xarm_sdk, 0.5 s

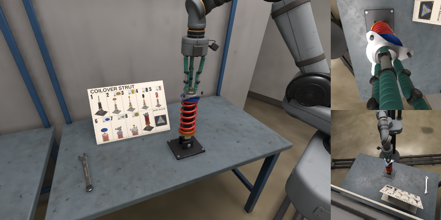R 591 -3 351, 1 0 -100, 94 33 1, 28. Base. Camera 156 535 646, 64 -57 -52, -67 -74 0
arm.set_servo_cartesian([591.1, -3.0, 351.0, 179.6, 0.2, 109.3])
arm.set_gripper_position(186)
base.move(0.0, 0.0, 0.0)

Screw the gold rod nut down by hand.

arm.set_servo_cartesian([591.5, -3.2, 350.9, 179.6, 0.2, 109.3])
arm.set_gripper_position(100)
base.move(0.0, -0.1, 0.0)
